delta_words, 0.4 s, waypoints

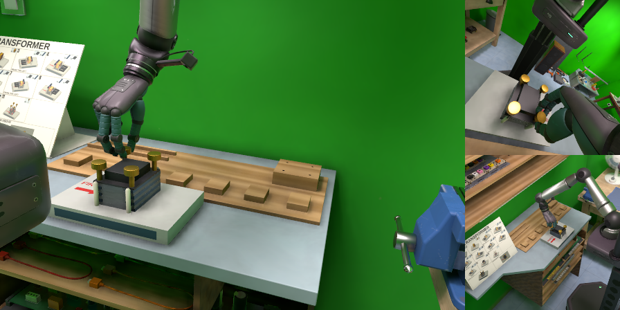R -191 253 690, 0 100 0, -50 0 -86, 16, tips 13 31 124, 24 61 125, 5 62 125, -9 41 58, -21 41 52. Base. Camera 361, 2 34 94, 100 -6 0

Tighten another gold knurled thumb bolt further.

R right 0 cw 21 close 15t507532486i497483493m500485493r499501499l500500500 B500500500
